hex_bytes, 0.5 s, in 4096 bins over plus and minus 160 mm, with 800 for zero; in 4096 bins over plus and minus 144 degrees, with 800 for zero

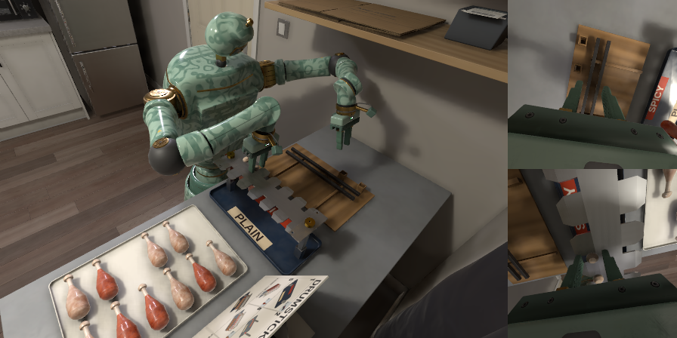R 44 570 626, -6 100 0, -76 -4 -65, 36. L 366 558 756, 17 97 -20, -76 0 -65, 36. Base. Camera 754, 4 68 73, 100 -6 0

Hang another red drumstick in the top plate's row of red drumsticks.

780B0A6BF8068057FFAD3800800800800800800ABE800800800
